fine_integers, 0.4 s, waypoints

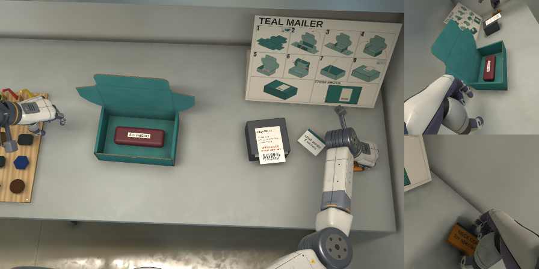R 546 -681 837, 0 1 -100, 7 -100 -1, 40, tips 15 9 125, 15 84 125, 6 44 74, -10 41 66, -22 39 60. L 547 219 1004, -1 -1 -100, -53 85 0, 29, tips 15 -17 124, 15 -77 125, 6 -44 74, -10 -40 66, -22 -39 59. Base. Camera 104 -216 2201, 34 1 -94, 4 -100 0
54611,-68095,83710,-31325,-1114,-42,3997,1497,899,12460,1511,8428,12538,620,4363,7415,-961,4057,6640,-2153,3920,5978,54665,21932,100362,8662,-30032,103,2851,1542,-1668,12441,1508,-7678,12512,608,-4359,7420,-996,-4020,6580,-2166,-3905,5930,0,0,0

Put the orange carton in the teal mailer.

54623,-68072,83469,-31331,-1118,-54,3097,1497,1799,12460,1505,7549,12536,620,4284,7423,-961,4056,6650,-2140,3929,5977,54659,21942,100358,8663,-30031,105,2868,1549,-1665,12442,1502,-7674,12509,608,-4365,7435,-1002,-4019,6594,-2108,-3893,5874,1,3,0
